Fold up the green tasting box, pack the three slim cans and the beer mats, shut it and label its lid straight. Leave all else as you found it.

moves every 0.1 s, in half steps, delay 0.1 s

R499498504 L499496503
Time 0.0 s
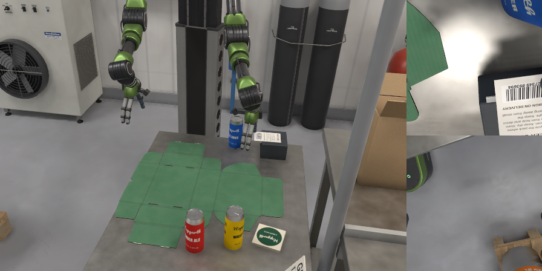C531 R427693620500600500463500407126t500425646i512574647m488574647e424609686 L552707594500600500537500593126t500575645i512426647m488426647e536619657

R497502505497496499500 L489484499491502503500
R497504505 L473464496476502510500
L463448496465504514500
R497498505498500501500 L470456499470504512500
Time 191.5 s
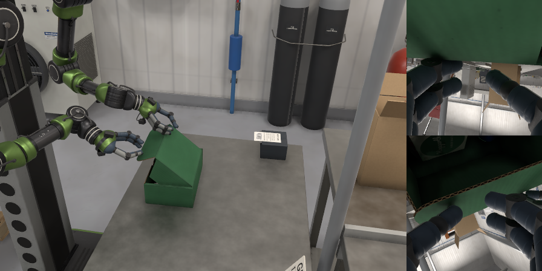C531 R445684535589538525485471595022t500480645i512519646m488519646e348650464 L472678563577547457549500587022t500520646i512480647m488481646e356648628

R500502500500498500500
Li500499500
R498500501
hold
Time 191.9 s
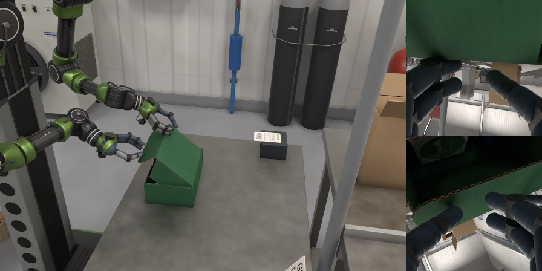C531 R445685535589538527484471594022t500480645i512519646m488519646e348649464 L472678563577547457549500587023t500520646i512479647m488481646e356648628

R503508503 L499502503i500500501
R511522509500498500500 L498504507500502500500i500500501
R520534510500496500500t500500501 L495506510i500501500
R525540506 L492510509
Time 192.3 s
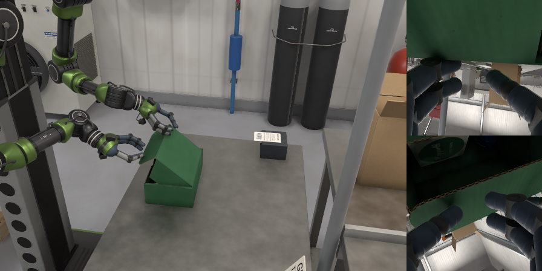C531 R446687536589538527483471594021t500480645i512519646m488519646e348650465 L472678564577547456549500587023t500520646i512479648m488481646e355647628

R530538501t500499501 L491512505
R533534497 L490514501i500502499
R528526495 L492512501
hold
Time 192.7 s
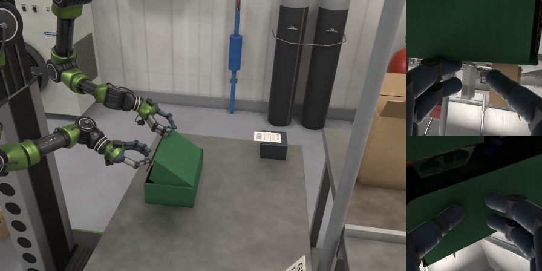C531 R451694536588538528482472594021t500481646i512519646m488519646e348651469 L470680564577547456550501587022t500520646i512480647m488481646e354647629

R508504499
Rt500497500 L501500502502502499500
Li500502499
hold
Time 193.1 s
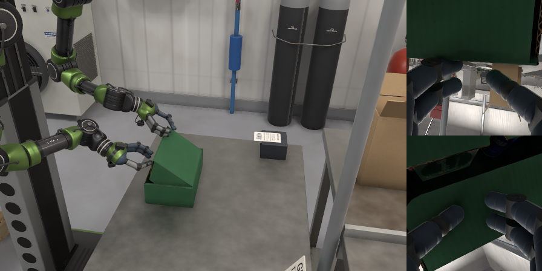C531 R452695536588538528482471594021t500481645i512519646m488519646e348651471 L470681564576547456550500587022t500520646i512480647m488481646e354646630

hold
R496512499t500497501 L486522503
R490526501 L476542504
R485532501 L470554504500500500500i500501500
R481526500t500497501 L476548504
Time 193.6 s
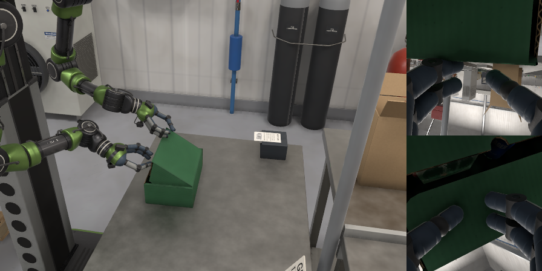C531 R451698536588538528482471594021t500480645i512519646m488519646e349651470 L468685565576547456550500587022t500520646i512481646m488481646e353645632

R461510490t500497501 L486532503
R439494476 L494518500
R431476458t500499500 L496514499
R437462439t500501499 L494518500
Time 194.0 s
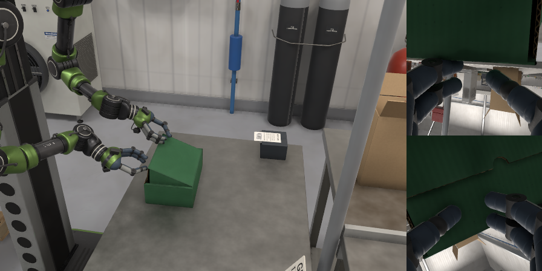C531 R444699534588538528482471594024t500478646i512519646m488519646e348649463 L465690565576547456550500587022t500520646i512481646m488481646e354645634

R456448418t500502499 L490530501i500500501
R472440408 L488540502
R485452429t500501500 L488546502
R494472462 L491544503
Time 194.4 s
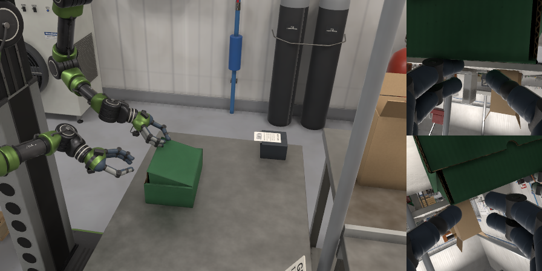C531 R437692522588538528482471594022t500479645i512519646m488519646e340642453 L464694565576547456550500587021t500520646i512482647m488481646e354645634

L496538506i500499500
L498530507
L499526509i500499500
L499524509
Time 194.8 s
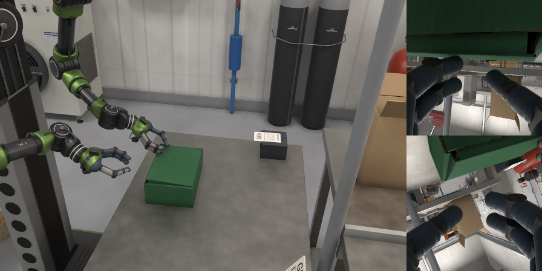C531 R436688517588538528482471594022t500480645i512519646m488519646e335639451 L463702566576547456550500586022t500520646i512480647m488481646e355646634

L498516507
L499502503
L498468501
L500438500i500501499
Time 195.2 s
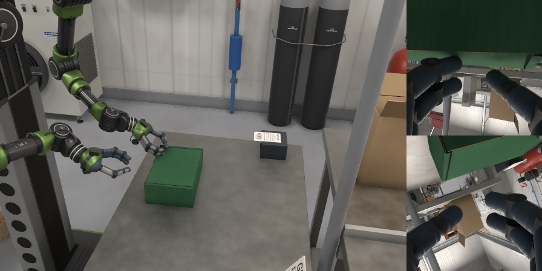C531 R436688517588538528482471594022t500480645i512519646m488519646e335640451 L462704567576547456550500587022t500520646i512480647m488481646e355645634

L500436500
L500460500
L500484500
hold
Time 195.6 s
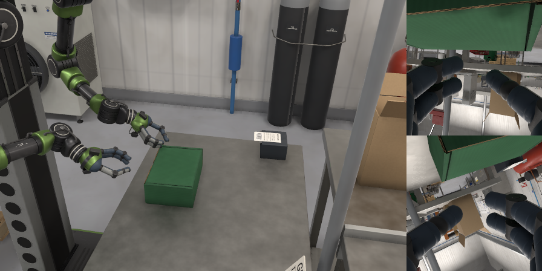C531 R436688517588538528482471594022t500480645i512519646m488519646e335640451 L462695567576547456550500587022t500520646i512481646m488481646e353644635

hold
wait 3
L501500502
hold
hold
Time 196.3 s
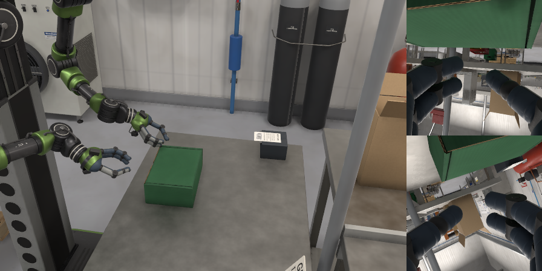C531 R436688517588538528482471594022t500480645i512519646m488519646e335640451 L462695567576547456550500586022t500520646i512481646m488481646e353644635

hold
L522490516473496503500t500504500i500496500m500496500
L544480532447494505500
L568470547423490504500
L583466552413484497500
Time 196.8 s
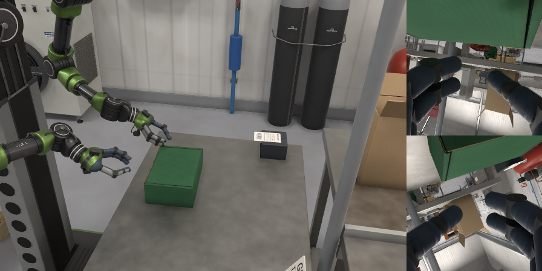C531 R436688517588538528482471594022t500480645i512519646m488519646e335640451 L466694569576542451549513586027t500522646i512479646m488479646e348644630

L602468554408476495500
L621478554408468501500
L635490550413464512500
L644502545425464527500
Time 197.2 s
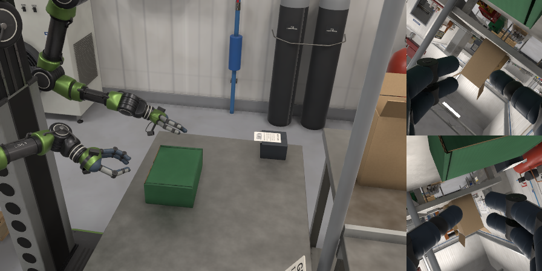C531 R436688517588538528482471594022t500480645i512519646m488519646e335640451 L483688578583513446539557573029t500524646i512477646m488477646e348648609

L645510544439464537500
L645514549451462544500
L641518556461462547500
L637522562467462547500
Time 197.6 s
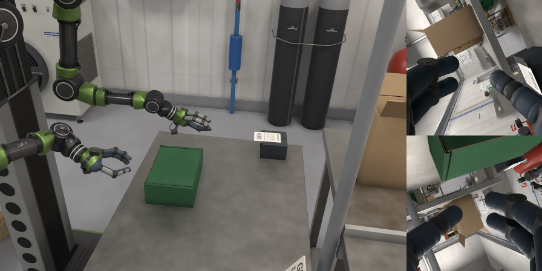C531 R436688517588538528482471594022t500480645i512519646m488519646e335640451 L512689588593512465506589546030t500524646i512477646m488477646e377656603

L635524565473464547500
L636528566475466546500
L637530564474466549500
L634534561470464556500
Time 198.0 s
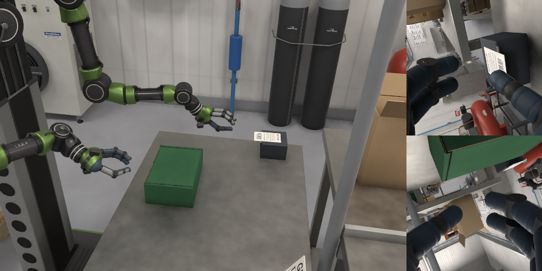C531 R436688517588538528482471594022t500480645i512519646m488519646e335640451 L537695600592533481473592527030t500524646i512477646m488477646e408653604

L607528549473470553500
L563514530482480535500
L521506512491490518500
hold
